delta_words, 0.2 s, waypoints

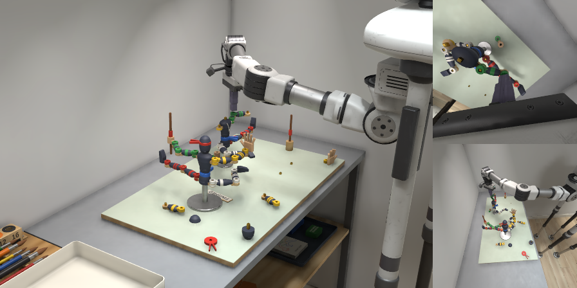R 69 661 1930, 0 100 -1, -35 1 94, 0. Base. Camera 866, 0 38 92, 100 -1 0

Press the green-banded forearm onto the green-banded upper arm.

R left 2 down 11 near 1 tipaway 0 open 1 B500500500
